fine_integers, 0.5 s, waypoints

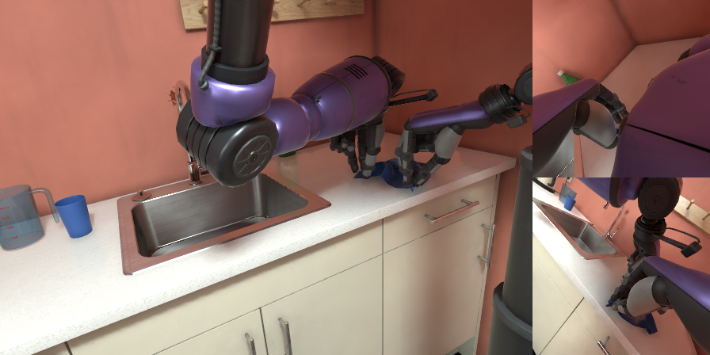R 411 -138 951, 29 12 -95, 88 36 31, 0, tips 27 69 219, 42 87 220, 11 89 220, -17 75 98, -39 73 89. L 582 -110 940, 9 -3 -100, -94 31 -10, 28, tips 27 -54 217, 42 -108 220, 11 -108 219, -17 -70 116, -37 -69 104. Camera -194 548 1306, 87 -36 -35, -42 -90 -12
41050,-13843,95133,16323,24409,3923,0,2663,6947,21860,4234,8747,21985,1138,8874,21985,-1730,7493,9779,-3878,7327,8900,58178,-11007,93962,-18030,24944,-1175,2798,2672,-5401,21747,4173,-10793,21962,1103,-10844,21948,-1745,-7016,11610,-3716,-6873,10392

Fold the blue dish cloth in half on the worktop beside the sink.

41090,-13876,95152,16323,24409,3925,0,2844,9563,20952,3882,7666,21582,1002,7716,21401,-1752,7517,9746,-3792,7346,8894,58169,-11018,93933,-18024,24932,-1188,1053,2669,-6164,21749,4180,-9631,21975,1102,-9728,21955,-1695,-7037,11596,-3739,-6873,10384
